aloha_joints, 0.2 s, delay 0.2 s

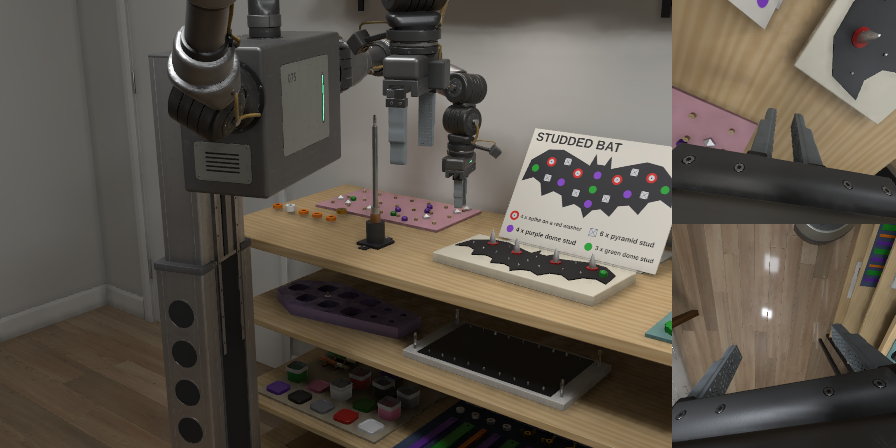R joints -27 142 34 98 -77 44 131, 477 -416 450, 0 0 -100, 0 100 0, 110. L joints 92 91 -110 118 -74 -8 -66, 302 549 103, 0 -1 -100, -4 -100 1, 20. Torso joints 781. Base. Camera 804 -1465 679, -37 88 -29, 92 38 -2
[1.600, 1.580, -1.915, 2.054, -1.285, -0.140, -1.160, 0.18, -0.467, 2.482, 0.590, 1.703, -1.345, 0.763, 2.280, 1.00, 0.781, 0.000, 0.000, 0.000]

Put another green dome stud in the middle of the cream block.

[1.532, 1.848, -1.871, 2.057, -1.265, -0.144, -1.514, 0.22, -0.467, 2.480, 0.591, 1.707, -1.344, 0.759, 2.283, 1.00, 0.782, 0.000, 0.000, 0.000]
